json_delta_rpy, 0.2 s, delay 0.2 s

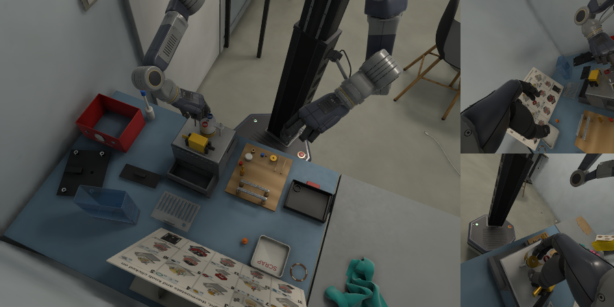R 508 -74 224, 0 0 -100, -76 65 0, 29, tips 15 25 124, 23 69 126, 7 69 125, -10 40 66, -21 39 59. L 457 270 414, 25 -9 -96, -91 33 -26, 64, tips 15 -7 125, 24 -86 126, 7 -86 126, -10 -41 66, -21 -39 59. Base. Camera 898 404 1068, -38 -30 -88, -67 74 4

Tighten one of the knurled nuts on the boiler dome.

{"right": {"position": {"x": 0.3, "y": 0.0, "z": -0.2}, "grip": 0.24, "thumb": {"thumb_x": -0.1, "thumb_y": 4.0, "thumb_z": 0.0}, "index": {"index_x": 0.0, "index_y": -6.9, "index_z": -1.0}, "middle": {"middle_x": 0.0, "middle_y": -5.2, "middle_z": -0.1}}}
